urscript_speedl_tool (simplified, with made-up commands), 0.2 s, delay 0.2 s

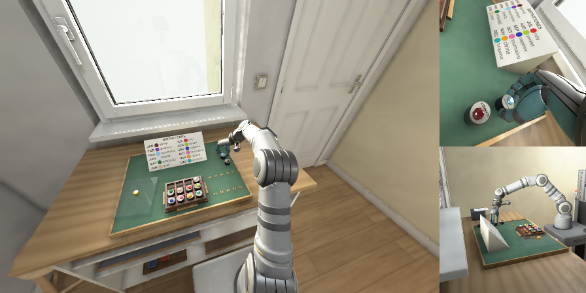R 16 527 587, -2 100 1, -88 -3 47, 25, tips 13 18 104, 18 58 105, 3 54 105. Base. Camera 569, 0 63 78, 100 0 0

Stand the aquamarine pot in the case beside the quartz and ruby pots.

speedl(in_tool([0.017, 0.004, -0.023, 0.00, 0.00, 0.00]), a=5)
rq_move(231)
set_thumb([0.000, 0.005, 0.000])
set_index([0.001, -0.007, -0.001])
set_middle([0.000, -0.006, -0.001])
set_base([0.000, 0.000, 0.00])
